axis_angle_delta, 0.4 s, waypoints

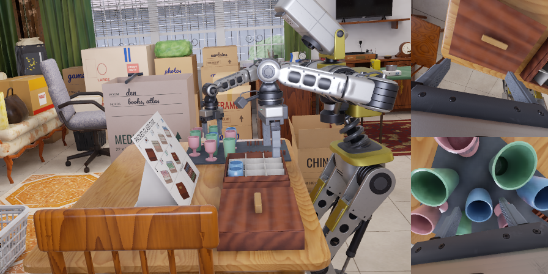R 453 -422 843, 0 0 -100, -82 -58 0, 76. L 377 460 1012, 0 0 -100, -3 -100 0, 110. Base. Camera 642 1634 1354, -7 -97 -25, -99 9 -6

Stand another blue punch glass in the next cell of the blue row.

right position: 0.0 0.0 0.0; gripper: 4.4
left position: 0.0 0.0 0.0
base: 0.0 0.0 0.0
